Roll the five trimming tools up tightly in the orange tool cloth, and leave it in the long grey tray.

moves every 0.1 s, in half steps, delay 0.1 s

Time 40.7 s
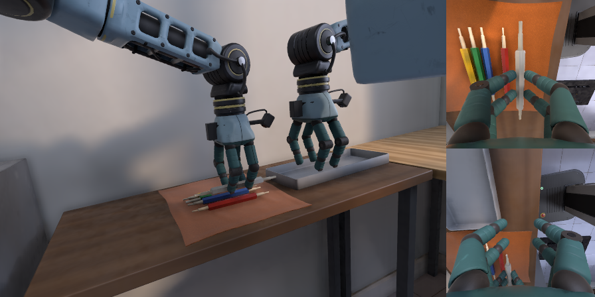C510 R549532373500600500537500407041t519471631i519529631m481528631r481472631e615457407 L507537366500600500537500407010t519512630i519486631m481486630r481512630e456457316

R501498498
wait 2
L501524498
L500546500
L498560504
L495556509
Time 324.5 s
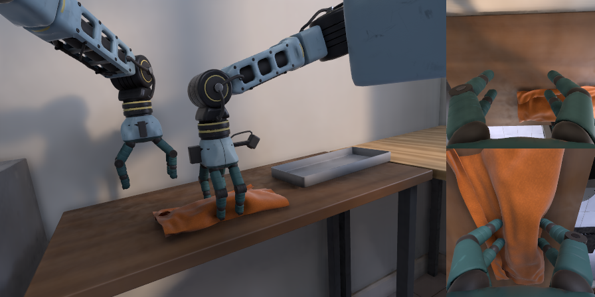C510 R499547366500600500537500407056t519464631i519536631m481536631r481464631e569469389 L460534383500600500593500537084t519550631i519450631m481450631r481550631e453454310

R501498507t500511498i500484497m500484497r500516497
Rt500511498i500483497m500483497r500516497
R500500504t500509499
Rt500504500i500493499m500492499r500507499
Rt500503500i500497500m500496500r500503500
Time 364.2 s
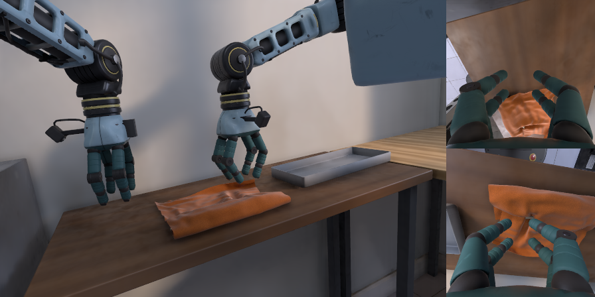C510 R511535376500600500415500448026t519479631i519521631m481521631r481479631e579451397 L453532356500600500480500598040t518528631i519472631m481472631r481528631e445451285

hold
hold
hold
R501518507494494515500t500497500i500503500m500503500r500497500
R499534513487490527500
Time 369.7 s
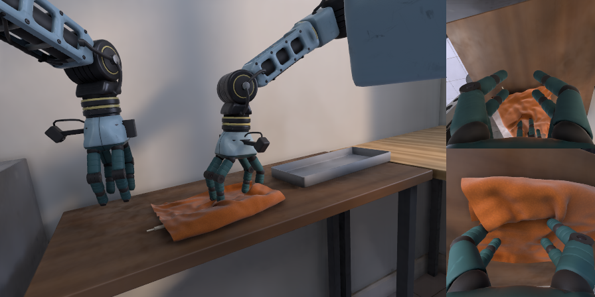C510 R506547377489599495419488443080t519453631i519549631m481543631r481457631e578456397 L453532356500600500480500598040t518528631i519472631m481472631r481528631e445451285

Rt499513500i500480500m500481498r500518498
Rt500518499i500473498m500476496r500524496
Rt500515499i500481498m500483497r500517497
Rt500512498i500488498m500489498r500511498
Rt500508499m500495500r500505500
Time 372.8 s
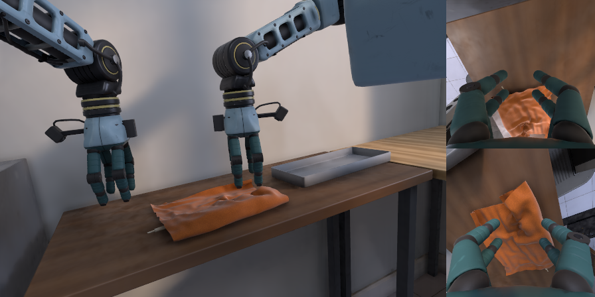C510 R512534370500600500509500400065t519460631i519540631m481541631r481459631e578450396 L453532356500600500480500598040t518528631i519472631m481472631r481528631e445451285

hold
hold
hold
hold
R491512529500492500500t500505500i500494500m500494500r500505500 L510508482502488501500t500495500i500505500m500505500r500495500
R480526562500484500500t500511500i500488500m500488500r500512500 L517518464502476501500
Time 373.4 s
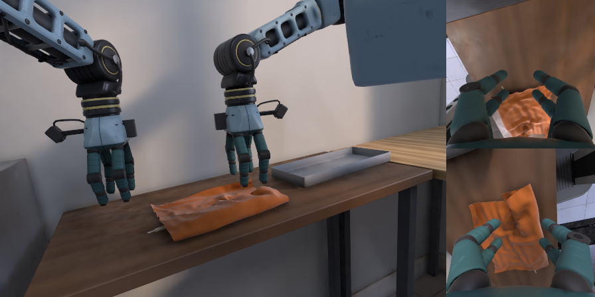C510 R513534369500600500520500402064t519460631i519540631m481540631r481460631e579450396 L453532356500600500479500598040t518528631i519472631m481472631r481528631e445451285

R470536588500476500500t500512500i500488500m500488500 L523528449500466500500t500495500i500505500m500505500r500495500
R467542594500474500500t500507500i500493500m500493500r500507500 L525532445500462500500t500495500i500506500m500505500r500495500
R472546580502478501500t500504499i500493499m500493499r500507499 L526534444500462500500t500495500i500505500m500505500r500495500e497526460
R481552560502484501500t500503500i500496500m500496500r500504500 L525534445500464500500t500495500i500505500m500505500r500495500e498530458
R490552535t500505499i500494499m500493499r500507499 L522534455500470500500t500495500i500505500m500505500r500495500e499524472
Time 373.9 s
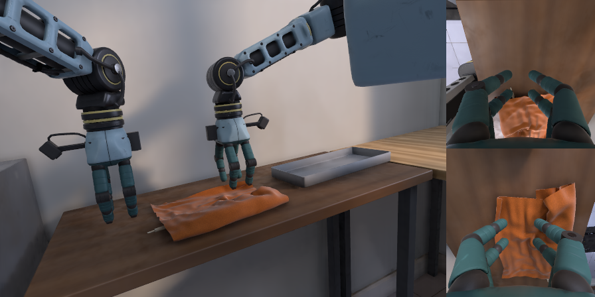C510 R507541385501600500534499406040t519472631i519528631m481528631r481472631e577457396 L457538347500600500458500591023t518519631i519480631m481479631r481520631e444454278

R496548516t500501500i500500501m500500501r500501500 L516536467498478499500t500495500i500505500m500505500r500495500
R499532506i500500501m500500501 L511534481498486499500t500495500i500505500m500505500r500495500
Rt500504500i500496500m500496500r500505500 L508532490t500495500i500505500m500505500r500495500
Ri500495500m500495500r500505500 L506530497t500495500i500505500m500505500r500495500
Ri500495500m500494500 L505526498t500495500i500505500m500505500r500495500
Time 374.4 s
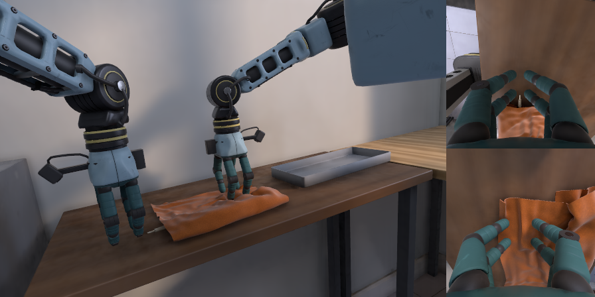C510 R506548388500600500537500407032t519476631i519524631m481524631r481476631e575462395 L460545342500600500447500585009t518512631i519486631m481486631r481513631e444457274

R503502499t500504500i500495500m500495500r500505500 L503520499t500495500i500505500m500505500r500495500
Rt500504500i500495500m500495500 Lt500495500i500505500m500505500r500495500
Rt500504500i500495500m500495500r500504500 Lt500496500i500505500m500505500r500495500
Rt500504500i500495500m500495500r500504500 Lt500498499i500502499m500502499r500499499
Rt500504500i500495500m500495500r500504500 Lt500494498i500508497m500507497r500493497
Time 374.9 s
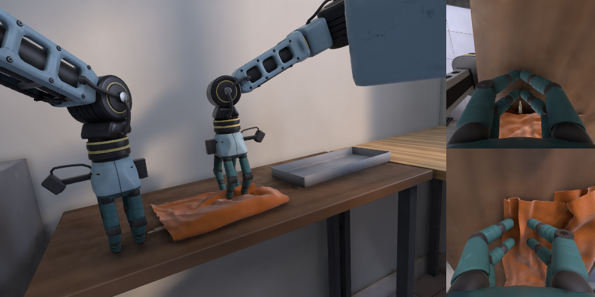C510 R505548388500600500537500407019t519482631i519517631m481518631r481482631e575462395 L460548342500600500447500585000t518506632i519492632m481493631r481507631e444459275

Rt500504500i500495500m500495500r500504500 Lt500495498i500507497m500506498r500495498
Rt500504500i500495500m500495500r500504500 Lm500505498
Rt500504500i500495500m500495500r500504500
Rt500504500i500495500m500495500r500504500 Lr500495498
Rt500504500i500495500m500496500r500499500
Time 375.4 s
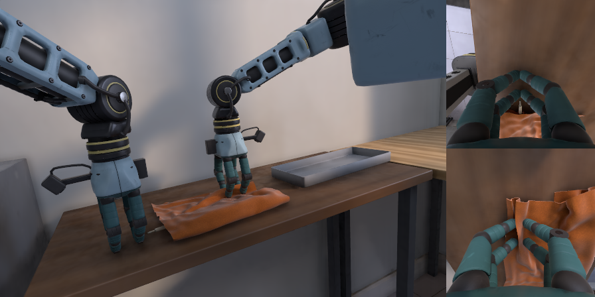C510 R505548388500600500537500407006t519488631i519510631m481511631r481488631e575462395 L460548342500600500447500585000t518505631i519492631m481494631r481506631e444459275

Rt500504500i500495500m500496500 Lt500497498i500506497
Rt500504500i500495500m500496500
Rt500504500i500495500m500496500
R503502499t500501500i500499500m500495500 Li500505498
R504494497m500495500 Lt500497499
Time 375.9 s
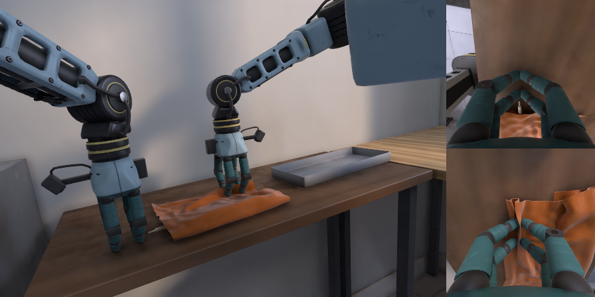C510 R506548388500600501537500407000t519491632i519507632m481506631r481486631e575462395 L460548342500600500447500585000t518505631i519493631m481494631r481506631e444459275

R505482496t500500499m500495500 Lr500496498
R507470492t500507498i500490496m500494497r500507498
R507460488t500511495i500483492m500488493r500514495 Lm500504498
R510454482t500515493i500478488m500484489r500520491
R511452481m500483489 Lt500498498i500504498
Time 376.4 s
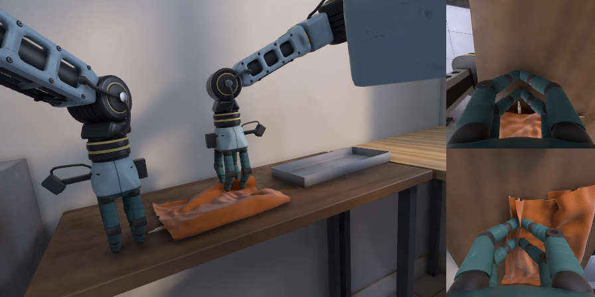C510 R506544387500600501537500407000t519491632i519507632m481503631r481487631e576460396 L460548342500600500447500585000t518505631i519493631m481494631r481506631e444459275

R510448478
R510452478 Lt500498499
R510464482e504474500 L503498499
hold
hold
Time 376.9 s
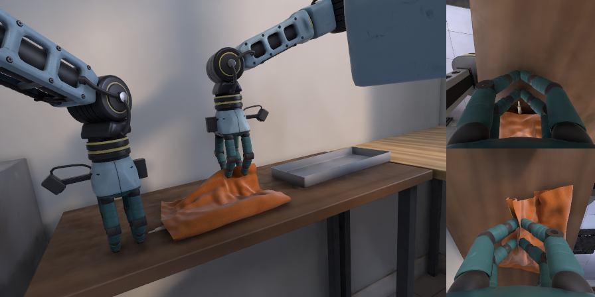C510 R507536383500600501537501407000t519492631i519506632m481503631r481488630e578454397 L460548342500600500447500585000t518506631i519493631m481494631r481506631e444459275

hold
hold
Lm500503498
Lr500497498
hold
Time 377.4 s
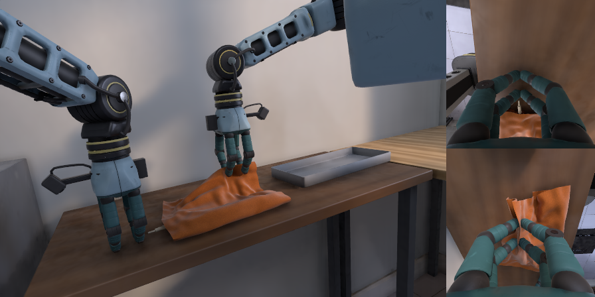C510 R508535383500600500537500407000t519492631i519506632m481503631r481488630e578453396 L460548342500600500447500585000t518506631i519493631m481493631r481506631e444459275

R503496499 L504498500
R502488501 L509498500
R501478503 L513498501
R501472503 L513498501
R501470503
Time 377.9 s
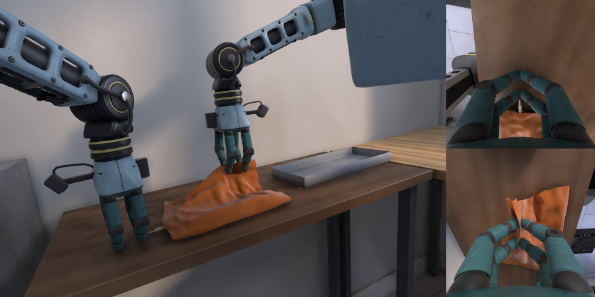C510 R508533383500600500537500407000t519492631i519506632m481503631r481488630e578452397 L461548342500600500447500585000t518506631i519493631m481493630r481506630e444459276

R502478501 Lt500498499i500503498
hold
hold
hold
hold
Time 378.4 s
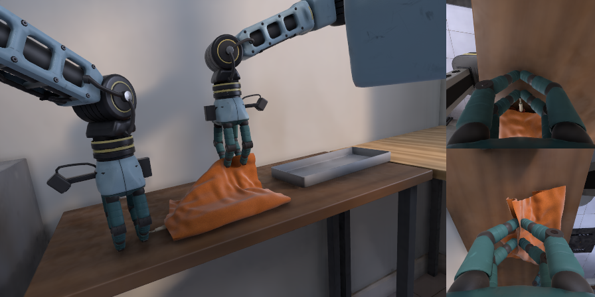C510 R507530383500600500537500407000t519492631i519506632m481503631r481488630e579450397 L462548342500600500447500585000t518505631i519492630m481493630r481506630e444459276

hold
hold
hold
hold
hold
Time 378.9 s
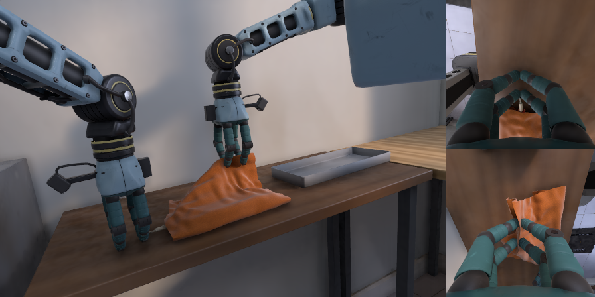C510 R507530383500600500537500407000t519492631i519506632m481503631r481488630e579450397 L462548342500600500447500585000t518505631i519492630m481493630r481506630e444459276

hold
hold
hold
hold
hold
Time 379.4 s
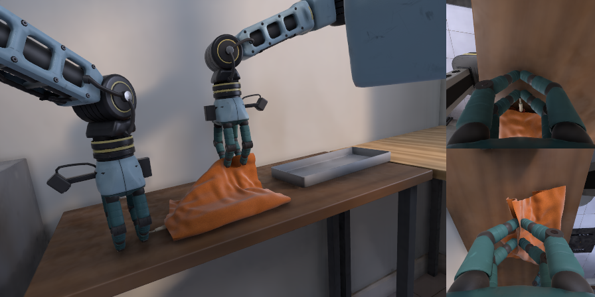C510 R507530383500600500537500407000t519492631i519506632m481503631r481488630e579450397 L462548342500600500447500585000t518505631i519492630m481493630r481506630e444459276

hold
hold
hold
hold
hold
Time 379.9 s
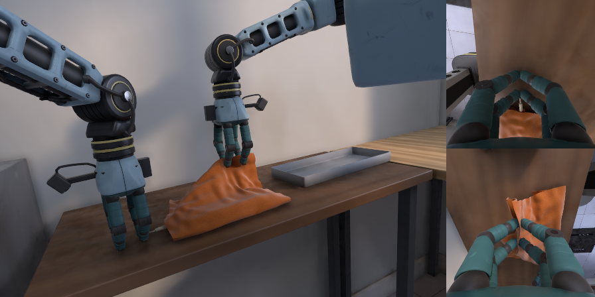C510 R507530383500600500537500407000t519492631i519506632m481503631r481488630e579450397 L462548342500600500447500585000t518505631i519492630m481493630r481506630e444459276

hold
hold
hold
hold
hold
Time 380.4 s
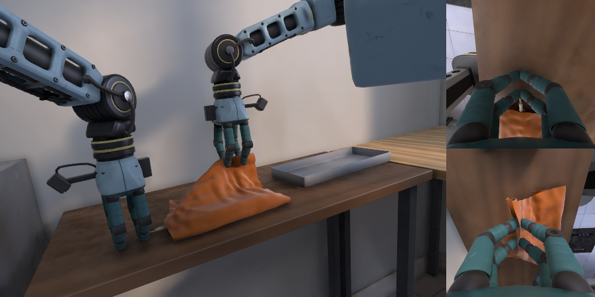C510 R507530383500600500537500407000t519492631i519506632m481503631r481488630e579450397 L462548342500600500447500585000t518505631i519492630m481493630r481506630e444459276

hold
hold
hold
hold
Lr500497499
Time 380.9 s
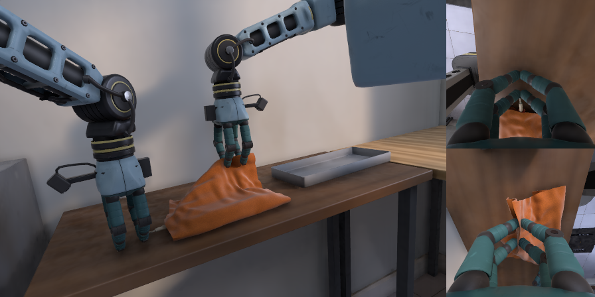C510 R507530383500600500537500407000t519492631i519506632m481503631r481488630e579450397 L462548342500600500447500585000t518505631i519492630m481493630r481506630e444459276

hold
hold
hold
hold
hold
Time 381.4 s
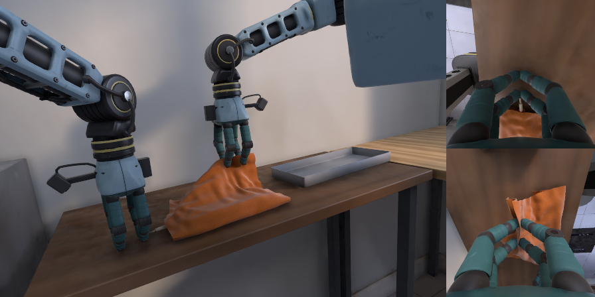C510 R507530383500600500537500407000t519492631i519506632m481503631r481488630e579450397 L462548342500600500447500585000t518505631i519492630m481493630r481507630e444459276

hold
hold
hold
hold
R502492501 L509500505
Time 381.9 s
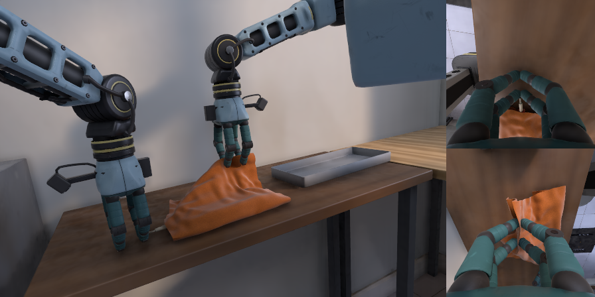C510 R507530383500600500537500407000t519492631i519506632m481503631r481488630e579450397 L462548342500600500447500585000t518505631i519492630m481493630r481507630e444459276

R501488503 L516500509
R501488503 L521500512
R501492503 L525498513
L525498513
L525498513
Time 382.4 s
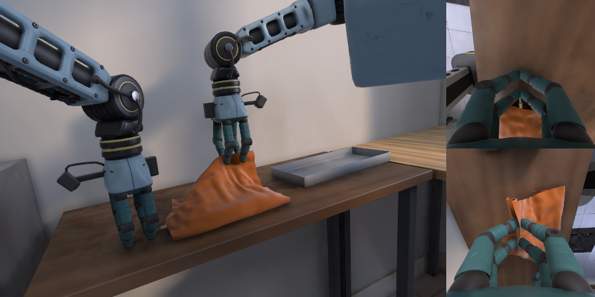C510 R507528384500600500537500407000t519492631i519506632m481503631r481488630e579450397 L464548344500600500447500585000t518505631i519492630m481493630r481507630e444459278

L525498513r500496499
L525498513r500498499
L525498513
L526500514m500501499r500499499
L525500513
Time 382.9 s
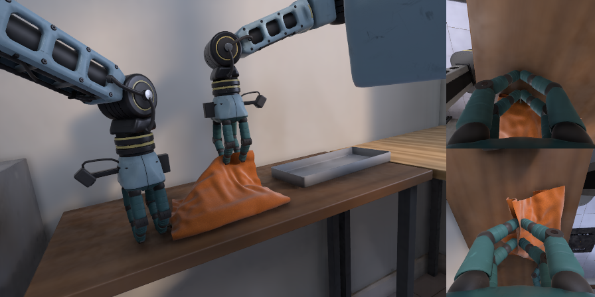C510 R507528384500600500537500407000t519492631i519506632m481503631r481488630e579450397 L469548347500600500447500585000t518505631i519492630m481495630r481505630e444459283

L525500513m500500499r500500499
L518498510
Lt500496498i500507497m500503498r500497498
L506498501t500491496i500514493m500511495r500489495
Lt500488494i500519490m500515492r500484492
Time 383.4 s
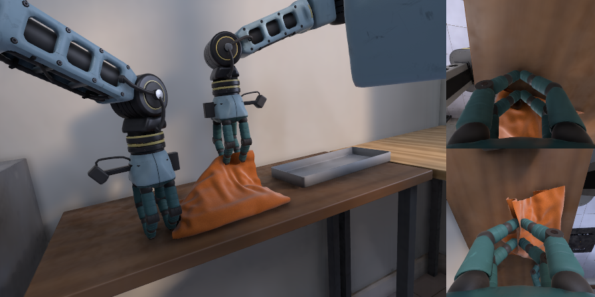C510 R507528384500600500537500407000t519492631i519506632m481503631r481488630e579450397 L472548349500600500447500585000t518505630i519493630m481495629r481505629e445459286

Lt500488494m500515492
hold
Li500519491m500516493r500484492
L499498497
L490498492m500517492
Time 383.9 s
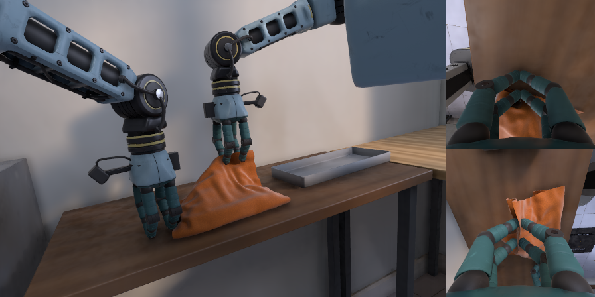C510 R507528384500600500537500407000t519492631i519506632m481503631r481488630e579450397 L472548349500600500447500585000t518504630i519494630m481495629r481505630e445459286

L481498485t500488494r500483491
L472498480t500487494i500519490m500517491r500482491
L466494479t500488494
L465476485502504501500t500497498i500509495m500507496r500492496
L464458494502510501500t500515501i500489500m500487501r500512501
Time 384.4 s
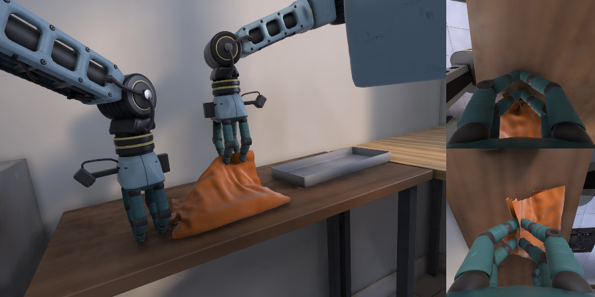C510 R507528384500600500537500407000t519492631i519506632m481503631r481488630e579450397 L467548346500600500447500585000t518504630i519494631m481495630r481506630e444459282

L468440505500514500500t500527501i500474501m500473502r500526501
L471432511500514500500i500473501m500473501r500527501
L480446512499512502500t500516500i500481500m500481500r500519500
hold
Li500497500m500497500
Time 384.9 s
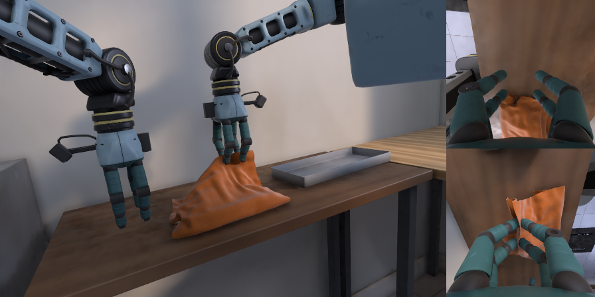C510 R507528384500600500537500407000t519492631i519506632m481503631r481488630e579450397 L461537347500600500454500589046t518531631i519469631m481469631r481531631e444457277

Lt500501500
L503498499500500500500
L503498499
R502502501 L502498501
R498520508 L502498513500502500500
R492540519 L502498526500506500500
R489556524 L502498538500508500500
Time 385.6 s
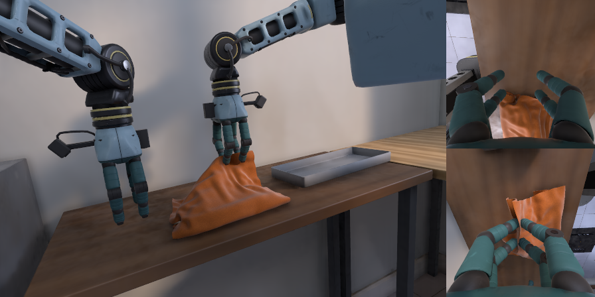C510 R507529384500600500537500407000t519492631i519506632m481503631r481488630e579450397 L461536348500600500455500589049t518533631i519467631m481467631r481533631e444456277

R488564526 L502500542500510500500
R491564520 L503498545500510500500
R494562515 L503498540502510501500
R498562512 L504498530502508501500
R498556512m500483490 L502498517
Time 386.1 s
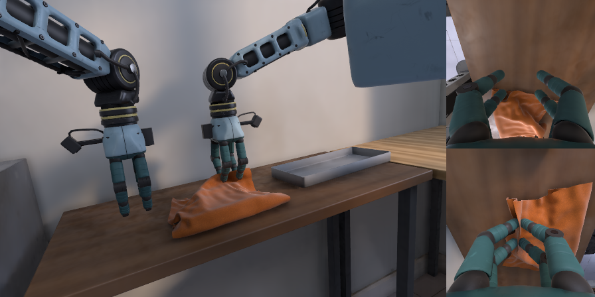C510 R504541389501600500537500407000t519492631i519506632m481503631r481488630e576458395 L461536356500600500461501592049t518533631i519467631m481467631r481533631e445456285

R499540511t500510495i500485492m500489493r500514494
R499522511t500501498i500497497m500501498r500505498
R499508511t500494499i500507499m500511500r500498500
R499502511t500494500i500508500m500511501r500497501
R500500509t500489501i500514500m500515501r500491502
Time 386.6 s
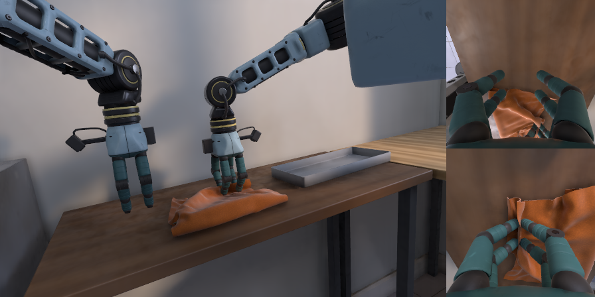C510 R504548391500600500537500407001t519490630i519507631m481506630r481489630e574463394 L461536358500600500463500593049t518533631i519467631m481467631r481533631e445456287

R500500509t500493500i500510500m500513500r500493501
R500500509t500492501i500512500m500516500r500490501
R499500511t500493500i500507500m500513499r500490500
R497500510t500493500i500506500m500512499r500487500
R497500510t500494500m500502500r500489500
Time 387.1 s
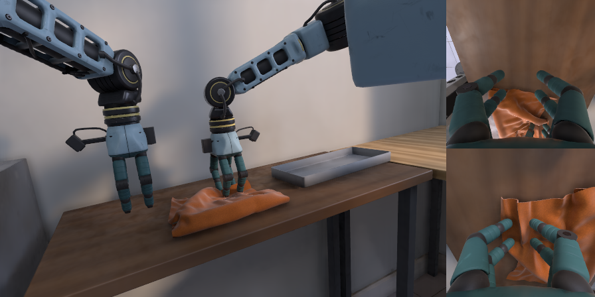C510 R503548393500600500537500407028t519479631i519523631m481526631r481480631e574463394 L461536358500600500463500593049t518533631i519467631m481467631r481533631e445456287

Rt500495500m500497501r500491500
R502494501t500499500i500499500m500500501r500498500
R501472494t500505499i500492499m500495500r500509499
R501444487t500511497i500485496m500488497r500518496
R500422479t500514496i500481494m500482495r500522494
